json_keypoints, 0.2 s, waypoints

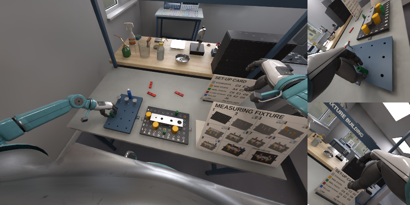R 501 -269 384, 56 0 -83, 83 0 56, 65, tips 15 6 125, 24 87 125, 7 87 126. L 364 375 62, 0 -1 -100, -72 69 0, 28, tips 15 -25 125, 24 -68 125, 6 -68 126. Base. Head 14 53. Camera 97 18 659, 58 15 -80, 25 -97 0
{"right": {"points": [434.1, -268.5, 483.8, 466.2, -268.8, 360.5, 536.8, -268.8, 408.5], "thumb": [15.0, 6.3, 124.6], "index": [24.2, 86.5, 125.5], "middle": [6.6, 86.9, 125.6]}, "left": {"points": [364.0, 375.6, 182.5, 346.5, 391.5, 62.4, 381.2, 358.3, 62.6], "thumb": [14.9, -25.3, 124.7], "index": [24.1, -68.0, 125.4], "middle": [6.3, -68.5, 125.5]}, "base": [0.0, 0.0, 0.000], "head": [0.250, 0.933]}

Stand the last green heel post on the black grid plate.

{"right": {"points": [434.1, -268.6, 483.7, 465.9, -268.9, 360.3, 537.0, -268.9, 408.6], "thumb": [15.1, 6.4, 124.6], "index": [24.2, 86.3, 125.5], "middle": [6.6, 87.1, 125.6]}, "left": {"points": [363.3, 374.3, 183.5, 345.7, 390.3, 63.4, 380.5, 357.0, 63.5], "thumb": [15.1, -24.7, 124.8], "middle": [6.3, -67.9, 125.5]}, "base": [0.1, -0.1, 0.000]}
